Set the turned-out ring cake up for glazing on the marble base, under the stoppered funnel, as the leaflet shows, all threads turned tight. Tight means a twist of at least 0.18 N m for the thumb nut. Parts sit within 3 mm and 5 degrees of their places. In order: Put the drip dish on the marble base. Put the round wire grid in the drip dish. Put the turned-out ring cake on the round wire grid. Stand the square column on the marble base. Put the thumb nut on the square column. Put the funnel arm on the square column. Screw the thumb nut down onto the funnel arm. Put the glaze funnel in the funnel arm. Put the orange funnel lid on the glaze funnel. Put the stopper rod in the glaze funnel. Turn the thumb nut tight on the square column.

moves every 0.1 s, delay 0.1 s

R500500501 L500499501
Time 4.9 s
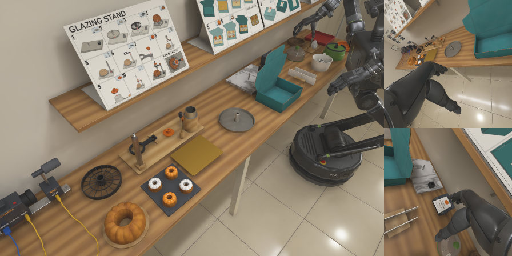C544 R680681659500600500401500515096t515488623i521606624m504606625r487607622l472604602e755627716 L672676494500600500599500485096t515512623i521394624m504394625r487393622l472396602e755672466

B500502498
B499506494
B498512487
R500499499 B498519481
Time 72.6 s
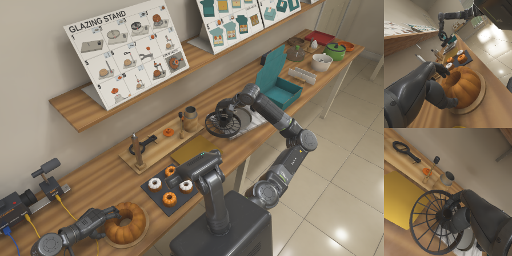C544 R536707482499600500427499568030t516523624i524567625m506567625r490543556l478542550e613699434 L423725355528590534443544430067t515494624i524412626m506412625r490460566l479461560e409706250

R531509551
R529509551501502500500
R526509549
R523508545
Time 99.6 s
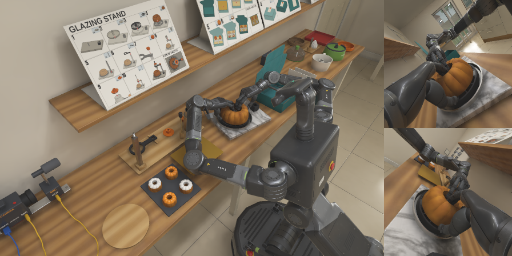C544 R567726526464592483419460458064t515509624i524588625m507588625r490542559l478540553e679707543 L542726512541589521420546461066t516492624i524410625m506410625r490458559l478459553e502719423

R502489499i500499500m500499500r500500504l500500502 L500469498500499500500i500502501m500503501r500499503
R501479499r500500502l500500502 L499467497499496500500i500504501r500500502l500500502
R500470498r500500502 L494469492497490500500i500503500r500500502
R498467498501501499500 L488475488495482499500m500501500r500501502e486483476
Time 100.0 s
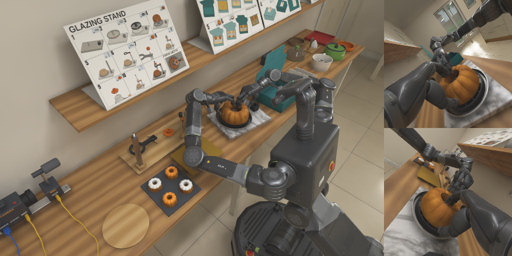C544 R568721526464592483419460458069t515505624i524589625m506589625r490541564l478540558e679706543 L541715512540589522421545458069t515495624i524411626m506411625r490459564l478460557e501714424

R489467494501503498500r500499501l501500501 L486484486493477498500l500500502
R477467490502504497500 L486491485493474498500
R462472487502506495500r500499501 L486497484493474497500
R450478487502507494500l500499501e441481514 L483497482493473497500
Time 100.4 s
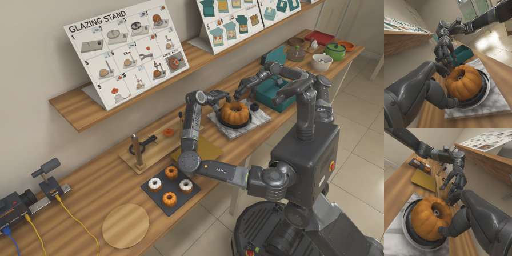C544 R563709524466593486416463460069t515505624i524589625m506589625r490541565l479540559e672703545 L536710507534591525440542432068t515495624i524412625m506411625r490460566l478460559e496709412

R444488489503509493500e437477509 L480497479493474496500
R442495493503510492500 L478496476493474495500
R443505499503511492500 L476495473494474495500
R443514504503512491500 L474497471494473494500e495486455
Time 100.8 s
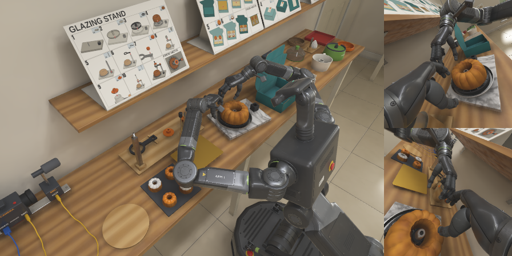C544 R542705521475596492408473470069t515505624i524589625m506589625r490540566l478539560e649695549 L528709499530591528470537412068t515495624i524412625m506411625r490460566l478460559e491705397

R444520507503512490500 L471497470495473494500e498487454
R444522506503512490500 L469497468495474493500e501489454
R444521502502512491500 L467496465496474493500
R445522499502511492500 L466497463497474493500
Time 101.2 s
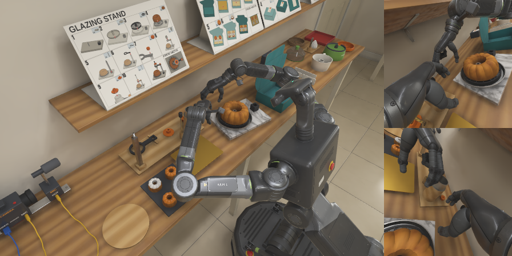C544 R520712523487599498402487484069t515505624i524589625m506589625r490540566l478539560e626690546 L516708488527591532506532405068t515495624i524412625m506411625r490460566l478460559e491700379

R445521497501509494500 L464498462497473492500
R445521496501507495500 L464497463498473492500
R448520495501506496500e446501466 L467497466499474492500
R453518494501505496500 L471497469499474493500
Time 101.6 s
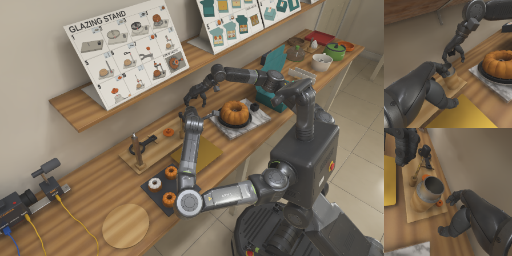C544 R498721521497600500400497495069t515505624i524589625m506589625r490540566l478539560e603689536 L502708473524589539542527414068t515495624i524412625m506411625r490460566l478460559e494699361

R464513495 L474497472500474492500e510497474
R474509496500502499500 L475497474501474492500
R487505499 L476497475502474493500
L476498476502474493500
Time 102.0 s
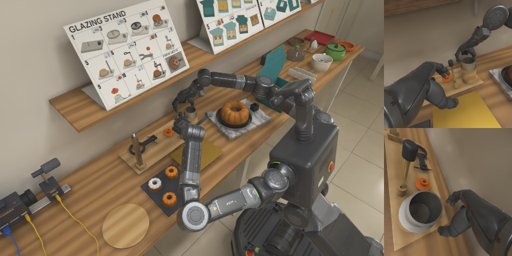C544 R485726519500600500400500499069t515505624i524589625m506589625r490540566l478539560e587690523 L491707462518586548572521434068t515495624i524412625m506411625r490460566l478460559e498698349

L476498475503473493500
L476498476503473493500
L476498477504474494500
L476498477505474494500
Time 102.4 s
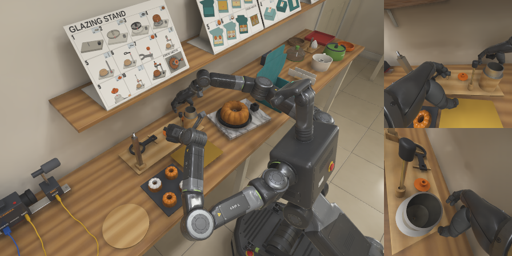C544 R484726519500600500400500500069t515505624i524589625m506589625r490540566l478539560e586691521 L481707453508582556592516465068t515495624i524412625m506411625r490460566l478460559e501699343

L476499477506474495500
L476498479506474496500
L476498480506473496500
L475498480506473496500
